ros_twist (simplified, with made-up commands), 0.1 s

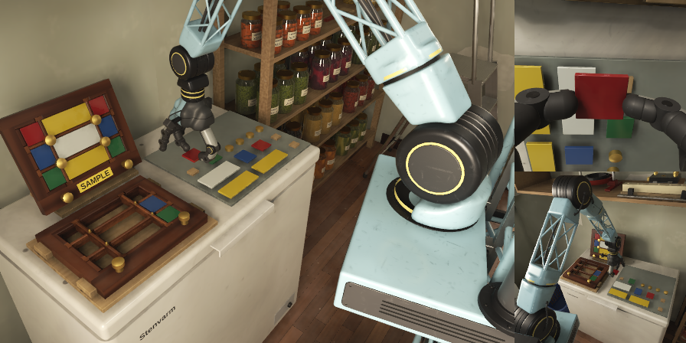R 662 -204 964, 3 -1 -100, 96 -27 3, 39, tips 0 -32 159, 30 95 176, 0 30 160, -30 95 176. Base. Camera 141 690 1649, 28 -76 -58, -93 -37 4

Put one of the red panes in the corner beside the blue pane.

twist: {linear: {x: 0.155, y: 0.232, z: -0.026}, angular: {x: -0.01, y: 0.04, z: -0.01}}
gripper: {position: 0.025}
thumb: {thumb_x: 0.000, thumb_y: 0.000, thumb_z: 0.000}
index: {index_x: 0.000, index_y: 0.000, index_z: 0.000}
middle: {middle_x: 0.000, middle_y: 0.000, middle_z: 0.000}
ring: {ring_x: 0.000, ring_y: 0.000, ring_z: 0.000}
cmd_vel: {linear: {x: 0.000, y: 0.000}, angular: {z: 0.00}}
